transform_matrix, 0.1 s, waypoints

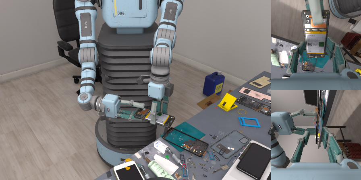R 491 32 41, 30 95 0, 0 0 -100, 40. L 530 97 54, 0 0 -100, -87 50 0, 64. Camera 1183 -4 568, -85 2 -53, 3 100 0
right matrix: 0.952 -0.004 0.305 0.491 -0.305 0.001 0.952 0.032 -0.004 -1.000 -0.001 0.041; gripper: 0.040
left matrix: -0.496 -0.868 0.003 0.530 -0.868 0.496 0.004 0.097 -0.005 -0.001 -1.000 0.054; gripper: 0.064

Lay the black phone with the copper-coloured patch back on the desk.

right matrix: 0.951 0.004 0.308 0.483 -0.308 -0.002 0.951 0.009 0.005 -1.000 -0.001 0.041
left matrix: -0.501 -0.865 -0.003 0.528 -0.865 0.501 -0.003 0.100 0.004 0.001 -1.000 0.055; gripper: 0.056
